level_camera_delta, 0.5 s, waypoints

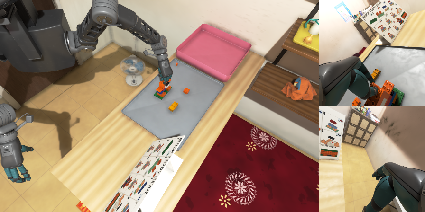R -470 770 220, 0 100 0, 21 0 -98, 96, tips 15 -12 123, 21 106 124, 4 106 125, -13 107 122. L 71 865 751, 2 100 -1, -44 2 90, 3, tips 15 -35 124, 16 -59 125, 7 -45 63, -10 -42 56. Base. Camera 1781, 5 83 55, 100 -5 0

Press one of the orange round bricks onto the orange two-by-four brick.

R500500500 L499502501500500500497t501484494i502516494m500501500r500500500 B500500500
